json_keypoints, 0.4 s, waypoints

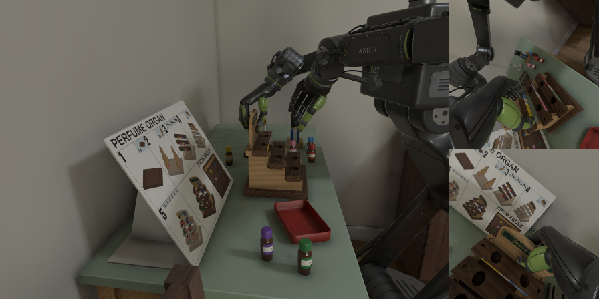R 470 -34 956, 4 10 -99, 99 -9 3, 4, tips 16 35 125, 21 55 126, 4 54 125, -13 50 122, -28 51 109. L 356 77 992, 39 -17 -90, 33 94 -3, 53, tips 15 -13 125, 21 -81 126, 4 -80 125, -12 -81 122, -27 -83 109. Base. Camera 594 846 1185, -4 -95 -31, -100 5 -4
{"right": {"points": [464.9, -46.3, 1075.4, 458.1, -32.9, 955.8, 482.2, -35.2, 956.6], "thumb": [15.8, 35.3, 124.8], "index": [21.5, 55.2, 126.1], "middle": [4.5, 53.9, 124.5], "ring": [-12.6, 50.2, 121.9], "little": [-27.9, 50.6, 109.0]}, "left": {"points": [308.6, 97.5, 1100.1, 367.7, 111.1, 990.3, 343.5, 42.7, 992.9], "thumb": [14.9, -13.0, 124.6], "index": [20.7, -80.9, 125.8], "middle": [3.7, -80.3, 125.3], "ring": [-12.4, -80.6, 121.8], "little": [-27.1, -82.9, 108.8]}, "base": [0.0, 0.0, 0.000]}

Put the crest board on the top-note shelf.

{"right": {"points": [464.7, -46.5, 1070.2, 460.0, -33.3, 950.6, 479.9, -35.2, 951.3], "thumb": [15.2, 44.3, 122.1], "index": [20.8, 48.4, 123.8], "middle": [4.5, 53.4, 124.3], "ring": [-12.0, 47.9, 121.5], "little": [-27.8, 50.6, 109.0]}, "left": {"points": [308.6, 97.4, 1100.1, 367.6, 110.9, 990.4, 343.4, 42.7, 992.8], "thumb": [15.0, -12.9, 124.7], "index": [20.6, -81.1, 125.8], "middle": [3.7, -80.7, 125.3], "ring": [-12.4, -80.6, 121.9], "little": [-27.5, -83.3, 109.1]}, "base": [-0.1, 0.2, 0.000]}
